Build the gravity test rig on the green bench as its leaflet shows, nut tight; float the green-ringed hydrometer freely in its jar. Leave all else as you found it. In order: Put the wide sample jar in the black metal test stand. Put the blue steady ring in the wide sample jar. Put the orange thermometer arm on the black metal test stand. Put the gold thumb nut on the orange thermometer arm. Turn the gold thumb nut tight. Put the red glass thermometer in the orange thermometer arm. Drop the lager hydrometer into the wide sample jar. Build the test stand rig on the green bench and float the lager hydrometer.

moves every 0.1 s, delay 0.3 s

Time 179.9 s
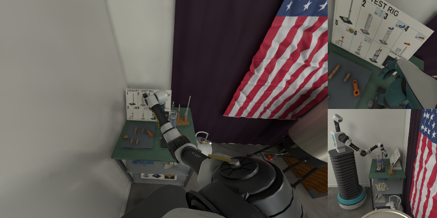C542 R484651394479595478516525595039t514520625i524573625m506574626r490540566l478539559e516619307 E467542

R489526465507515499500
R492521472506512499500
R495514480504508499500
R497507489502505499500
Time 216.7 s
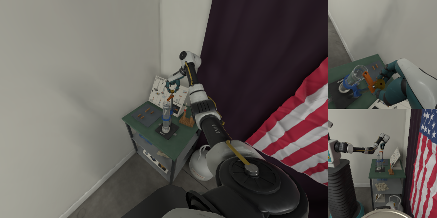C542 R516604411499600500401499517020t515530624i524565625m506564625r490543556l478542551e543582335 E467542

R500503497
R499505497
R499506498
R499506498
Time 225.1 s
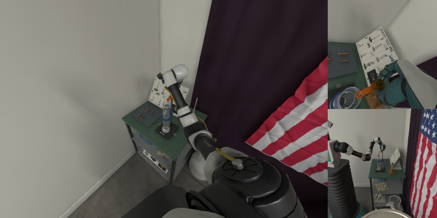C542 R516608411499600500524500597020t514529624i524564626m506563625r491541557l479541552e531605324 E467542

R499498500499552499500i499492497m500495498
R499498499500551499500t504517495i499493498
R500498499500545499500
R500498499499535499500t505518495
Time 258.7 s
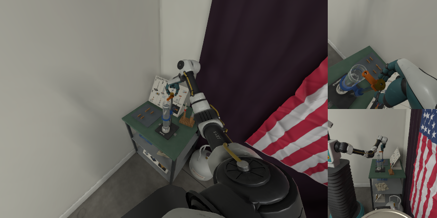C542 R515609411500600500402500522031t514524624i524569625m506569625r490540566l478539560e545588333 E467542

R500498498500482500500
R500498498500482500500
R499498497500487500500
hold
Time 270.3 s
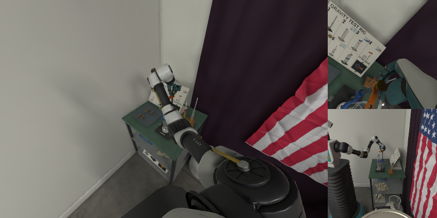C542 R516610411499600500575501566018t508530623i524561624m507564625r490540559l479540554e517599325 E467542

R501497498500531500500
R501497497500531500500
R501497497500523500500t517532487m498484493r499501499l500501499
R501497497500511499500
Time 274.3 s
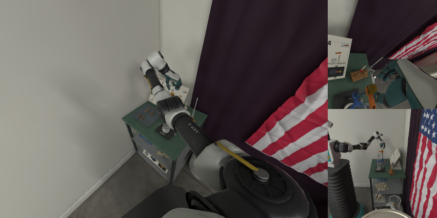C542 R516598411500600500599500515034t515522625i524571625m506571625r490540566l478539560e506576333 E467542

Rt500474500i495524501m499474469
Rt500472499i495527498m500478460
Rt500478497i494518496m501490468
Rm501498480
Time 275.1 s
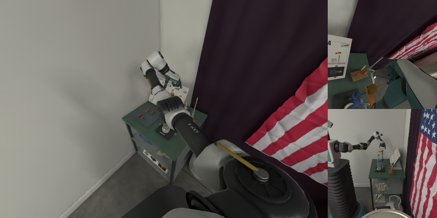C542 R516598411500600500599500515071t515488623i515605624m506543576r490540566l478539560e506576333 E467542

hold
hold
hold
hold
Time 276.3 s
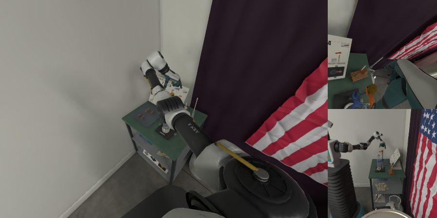C542 R516598411500600500599500515071t515488623i515605623m506543574r490540566l478539560e506576333 E467542

hold
hold
hold
R503499501502501501500t500509501i500484502
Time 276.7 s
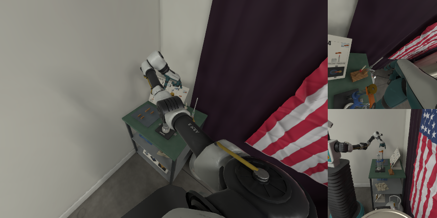C542 R516598411500600500599500515071t515488623i515605623m506543574r490540566l478539560e506576333 E467542

R509500505505502502500t500511501i500481502
R519502511509503502500t500514501i500484501
R527505515512503503500t500512500i500488500
R533511516516504503500t500512500i500488500
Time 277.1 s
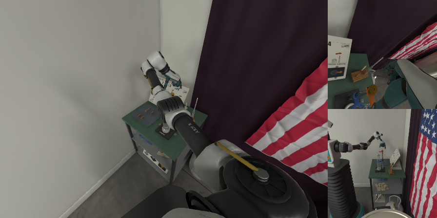C542 R518598412499600503599500513057t515495624i515592625m506543574r490540566l478539560e508576333 E467542

R534518514518505503500t500513500i500488500
R532528506519504503500t500512500i500488500
R528535498519504502500t500511500i500495500
R522542490519503500500t500509500i500495500
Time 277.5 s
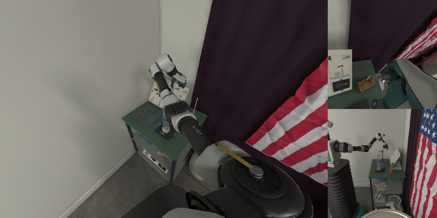C542 R531605421496596526600503507032t515512624i515575625m506543574r490540566l478539560e517586332 E467542

R517547484519503500500t500498500i500498500
R513550481518502500500t501506499i501488498m500500499r500500499l500500499
R511551481517502500500t500504500i500498500m500500501r500500501l501500500
R510552483516502499500t500505500m500500501
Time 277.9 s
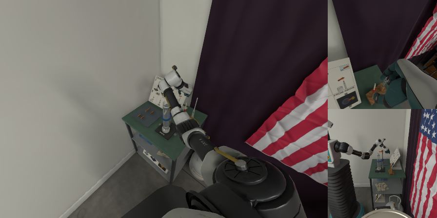C542 R539620419496588548600502504021t515521625i515570626m506543574r490540566l478539560e531608321 E467542

R509551486515502499500t500504500i500499500r500500501
R510549490514501500500t500501500i499502500
R510543494512501500500
R508532496508501500500
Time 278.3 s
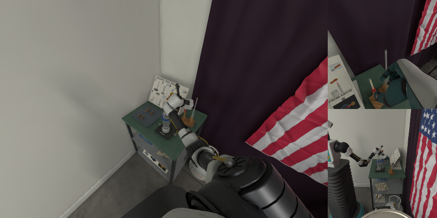C542 R544642413499574567600500501015t515525624i516567625m506543575r490540566l479539560e541623305 E467542

R505519497505501500500
R502507498
hold
hold
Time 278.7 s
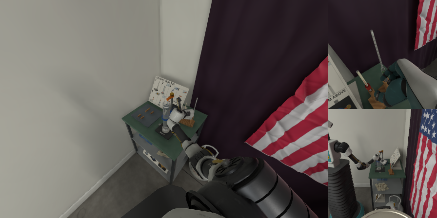C542 R547656412500565576600500500015t515525624i515568625m506543575r490540566l479539560e543627299 E467542

hold
hold
R500498500
hold
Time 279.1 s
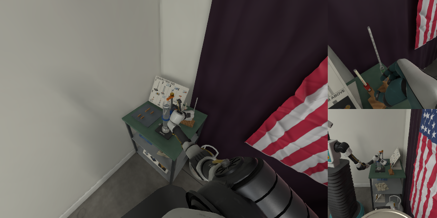C542 R548656412500565576600500500015t515525624i515568625m506543575r490540566l479539560e543627298 E467542

R500498500
hold
hold
hold
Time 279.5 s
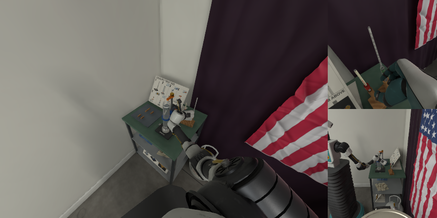C542 R548656412500565576600500500015t515525624i515568625m506543575r490540566l479539560e543626299 E467542

R499499503
R499501508
R499504515501500500500
R498507519
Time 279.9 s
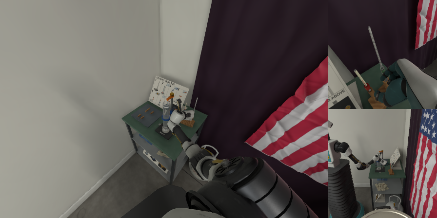C542 R548656413500565576600500500015t515525624i515568625m506543575r490540566l479539560e543626299 E467542

R498508521
R499507519
R500505515
R500503509
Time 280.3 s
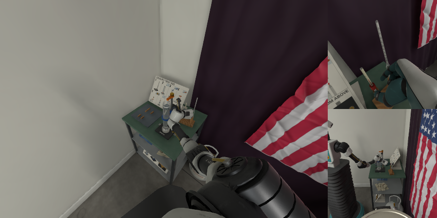C542 R547660421500564577600500500015t515525624i515568625m506543575r490540566l479539560e538622306 E467542

R500500503
hold
hold
Rt500505500i500495500
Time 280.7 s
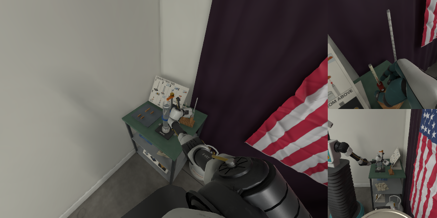C542 R547662425500564577600500500015t515525624i515568625m506543575r490540566l479539560e534619311 E467542

hold
Ri500495500
Rt500504500i501495500
Rt500504500i501495500
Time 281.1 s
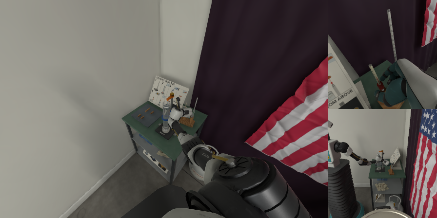C542 R547662425500564577600500500010t515529624i515565625m506543575r490540566l479539560e534619311 E467542

Ri500495500
Rt499500500i500499500
Rt501512496i502488495m500500498r500500498l500501499
Rt502524490i504476489m500500497r500500497l500500497
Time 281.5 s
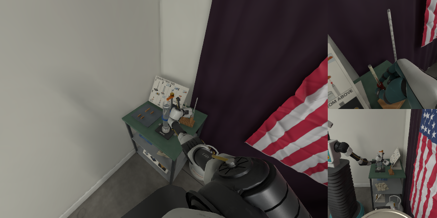C542 R547662425500564577600500500005t515532625i516561626m506543575r490540566l479539560e534619311 E467542

Rt504533485i506469484m500500497
Rt504531486m500500497r500500497l501500497
Rt503529487m500500497r500500497l501501497
Rt505529487m500500497
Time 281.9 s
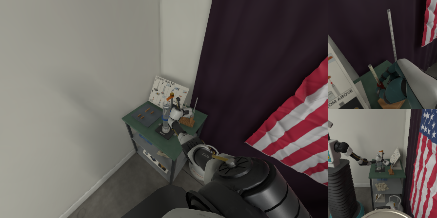C542 R547662425500564577600500500000t516535623i520559625m506543572r490540564l479539558e534619311 E467542

Rm500500497r500500497l500500498
Rm500500497l500500498
hold
R499495499t506530486m500500497r500501497l500501498
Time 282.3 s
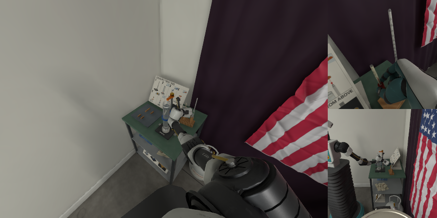C542 R547662425500564577600500500001t514535624i516558625m506543568r490540561l479540555e534619311 E467542

R499489499500500499500
R500478499
R500465498m500501498r500501499l500501499
R500455498
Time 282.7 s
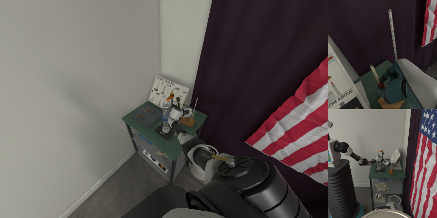C542 R547661425500564577600500500001t514535623i516559625m506544565r490541557l479540552e534619311 E467542

R500450498
R498448498r499501499
R495448495
R489449489500501500500
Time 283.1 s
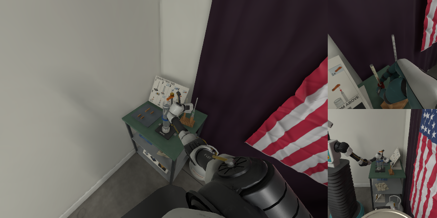C542 R547642425500564577600500500001t514535623i516559625m506545563r490542557l478541551e538619310 E467542

R482451482
R477453477501502500500
R476454475
R477454474
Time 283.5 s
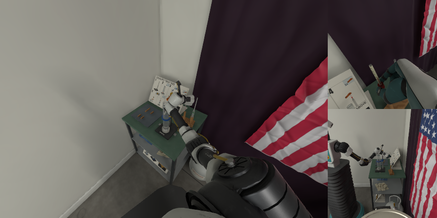C542 R542622420501564577600500499001t514535623i516559625m506545563r490542556l478541551e538618311 E467542

R477455474t507529486r500501500
R477454475
R476454475499499500500
R475454476499498500500
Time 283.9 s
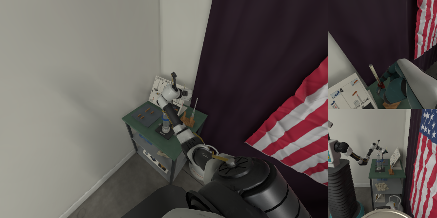C542 R533604410502564577600500498001t515535623i516559625m506545563r490543556l478541551e532618311 E467542

R473455478500497499500
R469457483500496499500
R464460490500495500500
R464471498500495501500
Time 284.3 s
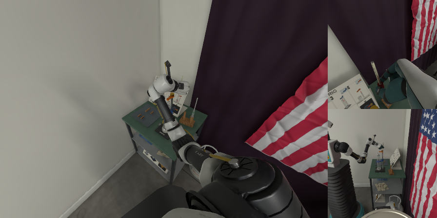C542 R524589402500564577600499501001t517535623i516559625m506545563r490543556l478541551e519615313 E467542

R470486503500496501500
R480499503500497500500t502529487
R491507501
R498508499
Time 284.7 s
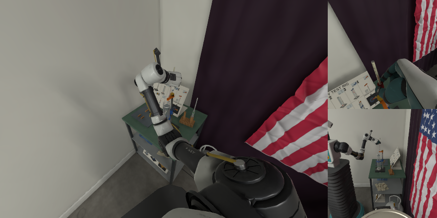C542 R511577401495565576600500507001t518535623i516559625m506545563r490543556l478541551e506607315 E467542

R500504498
hold
hold
hold
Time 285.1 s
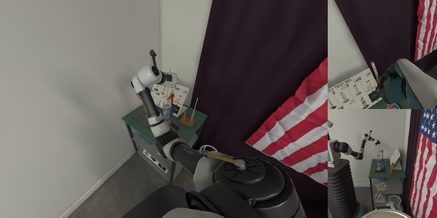C542 R508580402494565576600500508002t517535624i516559625m506545563r490543556l478541551e504609313 E467542

hold
hold
hold
R500499498
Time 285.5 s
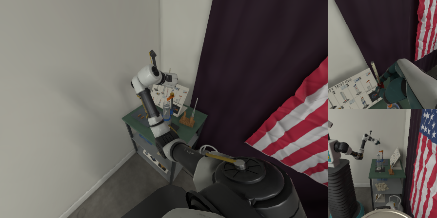C542 R508580402494565576600500508002t517535624i516559625m506545563r490543556l478541551e504609313 E467542

hold
hold
hold
R499498498
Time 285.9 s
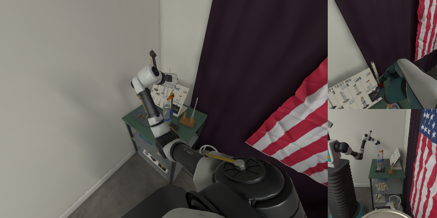C542 R508580402494565576600500508002t517535624i516559625m506545563r490543556l478541551e505609313 E467542

R499498498501500498500
R498498498501499496500
R498499498501499495500
R498499498501500495500
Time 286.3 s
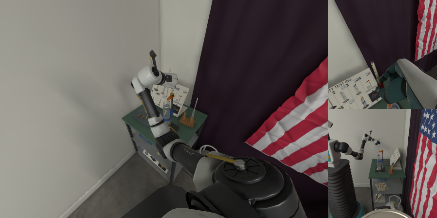C542 R508580402494564576600499508002t517535624i516559625m506545563r490543556l478541551e504609313 E467542

hold
R499499498501500498500
R500500498
R500500498500500500500
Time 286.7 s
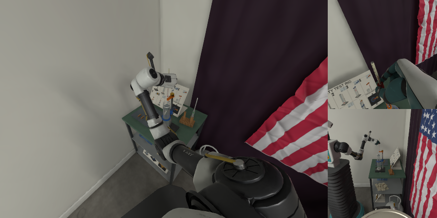C542 R508581402498564577599493509002t517535624i516559625m506545563r490543556l478541551e504610312 E467542

R500500498
R500500498
R499502498t502529487
R499503498
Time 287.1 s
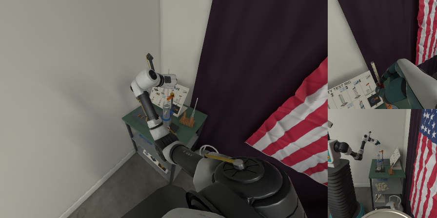C542 R508582402498564577599492509002t517535624i516559625m506545563r490543556l478541551e504611311 E467542

R499505498
R500504498
R500503499
hold
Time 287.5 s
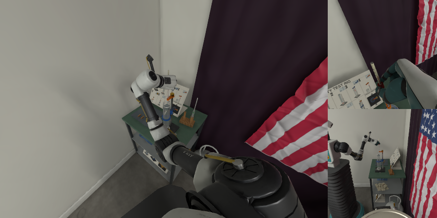C542 R508583401498564577599492509002t516535624i516558625m506545563r490543556l478541551e504612310 E467542

hold
R500498498
hold
hold
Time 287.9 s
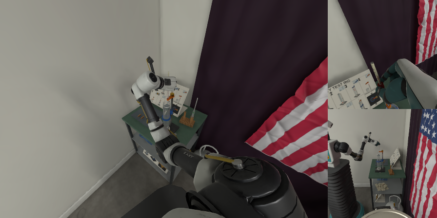C542 R508585402498564577599492509002t516535624i516558625m506545563r490543556l478541551e505612310 E467542

R500493498
R500489498
R499492498
R499503498
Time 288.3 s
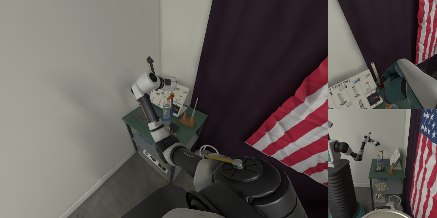C542 R508583402498564577599492509002t516535624i516558625m506545563r490543556l478541551e505612310 E467542

R499518498
R500529498
R500535498
R500535498
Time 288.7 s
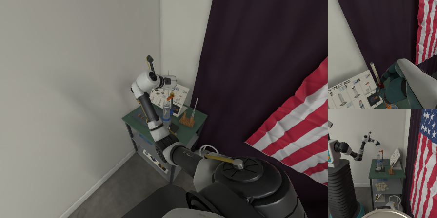C542 R508588401498564577599492509002t516535624i516558625m506545563r490543556l478541551e505613309 E467542

R500535498
R499532498
R499526498
R500516498
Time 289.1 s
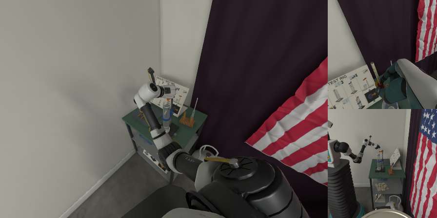C542 R508603401498564577599492509002t516535624i516558625m506545563r490543556l478541551e509619303 E467542

R500509499
R500506499
R499502498
R499500498
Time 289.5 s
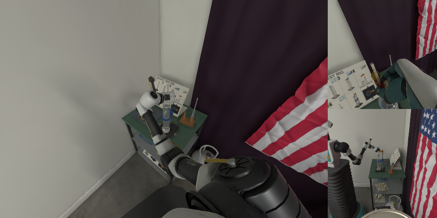C542 R508609401498564577599492509002t516535624i516558625m506545563r490543556l478541551e511622300 E467542

hold
hold
Rt501515495i503483494
Rt499500500i500499500
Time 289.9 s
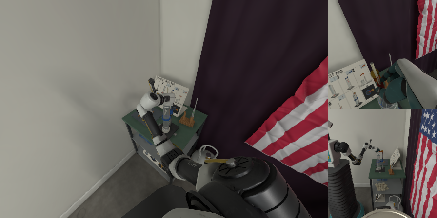C542 R508611401498564577599492509002t516535624i516558625m506545563r490543556l478541551e511623299 E467542

Rt500498500i500502500
Rt500496500i499504500
Rt500494500i499506500m500500502r500499502l500499501
Rt500494500i500506500m500499505r500500504l500499504
